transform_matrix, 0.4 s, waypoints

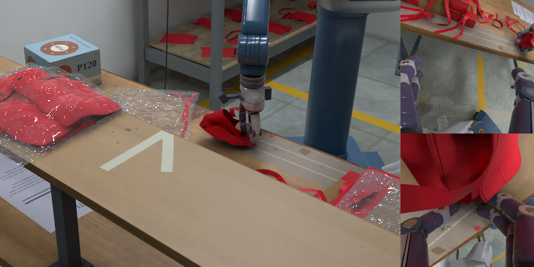R 587 -412 774, -4 4 -100, -100 -9 4, 27, tips 0 -20 142, 12 28 144, -12 21 144. L 640 38 912, 43 -70 -57, -66 -68 33, 126, tips 0 75 145, 12 -74 147, -12 -74 147. Camera 2009 -675 1598, -87 8 -49, 9 100 2
right matrix: 0.084 -0.996 -0.044 0.587 -0.995 -0.086 0.041 -0.412 -0.045 0.040 -0.998 0.774; gripper: 0.027; thumb: 0.000 -0.020 0.142; index: 0.012 0.028 0.144; middle: -0.012 0.021 0.144
left matrix: 0.615 -0.660 0.431 0.640 -0.236 -0.676 -0.698 0.038 0.752 0.327 -0.572 0.912; gripper: 0.126; thumb: 0.000 0.075 0.145; index: 0.012 -0.074 0.147; middle: -0.012 -0.074 0.147

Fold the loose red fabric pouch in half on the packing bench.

right matrix: 0.086 -0.995 -0.052 0.592 -0.995 -0.089 0.043 -0.412 -0.047 0.048 -0.998 0.767; gripper: 0.012; thumb: 0.000 -0.014 0.143; index: 0.012 0.018 0.144; middle: -0.012 0.014 0.144
left matrix: 0.615 -0.660 0.430 0.641 -0.237 -0.676 -0.698 0.037 0.752 0.328 -0.572 0.911
